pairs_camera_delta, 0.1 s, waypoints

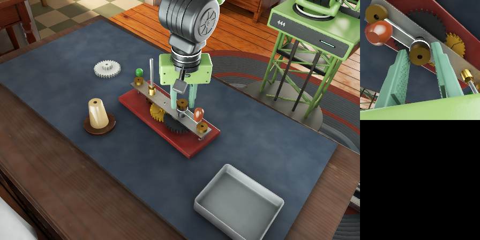R 6 -36 734, -5 69 73, -99 5 -11, 33. Camera 606, 5 -69 -73

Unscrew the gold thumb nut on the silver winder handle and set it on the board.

position x=+0 y=+0 z=+0 rotation rx=+1.5 ry=-20.4 rz=-21.6 grip=-11
